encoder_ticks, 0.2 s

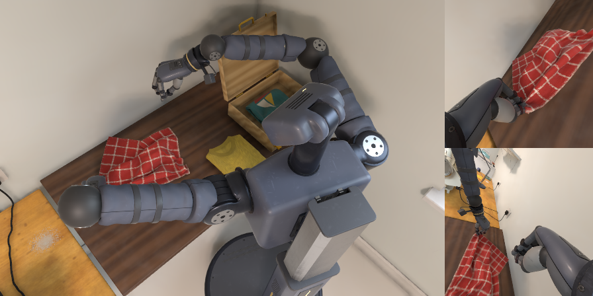R joints 109 -1 -85 79 105 -46 3, 460 251 372, 5 26 -96, 18 95 26, 0, tips 13 44 121, 23 50 126, 3 51 126, -13 51 122, -27 53 109. L joints -3 117 -53 111 62 12 36, 363 520 58, 5 -1 -100, -98 18 -5, 0, tips 14 -41 124, 22 -51 126, 5 -48 126, -13 -47 122, -27 -49 109. Torso joints 634. Base. Camera -349 401 1266, 52 -23 -82, -36 -93 4
3283,2042,1086,2943,3244,1522,2077,0,13,44,121,23,50,126,3,51,126,-13,51,122,-27,53,109,2012,3381,1443,3306,2752,2183,2455,0,14,-41,124,22,-51,126,5,-48,126,-13,-47,122,-27,-49,109,634,0,0,2048

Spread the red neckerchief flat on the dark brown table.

3282,2068,1082,2955,3234,1521,2089,0,13,45,121,24,51,126,3,49,125,-13,51,122,-27,53,109,1941,3376,1533,3293,2724,2171,2492,0,20,-79,102,18,-27,113,5,-36,119,-13,-47,122,-27,-50,109,634,-5,0,2070
